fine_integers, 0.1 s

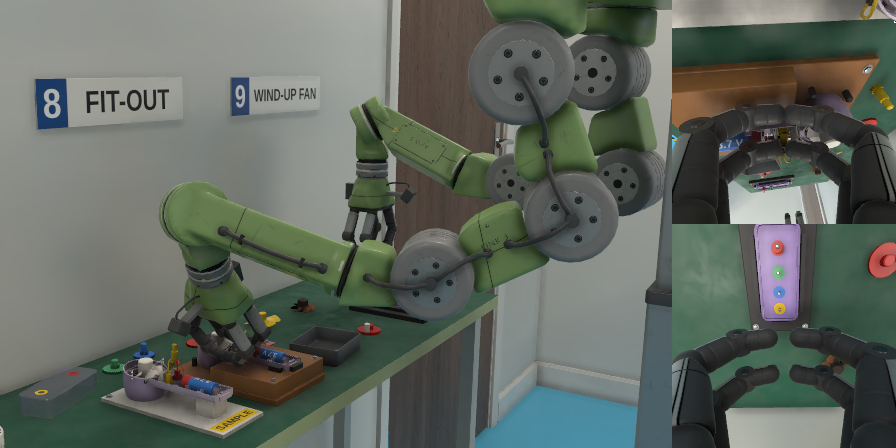R 501 -233 902, 0 0 -100, 0 100 0, 9, tips 18 -12 130, 18 13 130, -18 12 130, -18 -12 131. L 479 215 847, 12 -46 -88, 99 -2 14, 0, tips 18 6 130, 18 -7 130, -18 -9 131, -18 9 131. Base. Camera -231 1123 1255, 50 -84 -19, -86 -51 2
50061,-23298,90183,43,-31410,53,880,1842,-1218,13036,1842,1262,13026,-1842,1207,13034,-1842,-1231,13079,47898,21462,84682,19550,18534,-3248,0,1842,644,13002,1842,-669,13016,-1842,-852,13142,-1842,907,13143,0,0,0

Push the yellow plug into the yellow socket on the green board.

50065,-23297,90176,43,-31409,48,917,1842,-1222,13074,1842,1273,13020,-1842,1232,13048,-1842,-1225,13014,47875,21290,84512,19551,18533,-3234,0,1842,475,12939,1842,-431,12907,-1842,-354,12833,-1842,404,12840,15,7,2
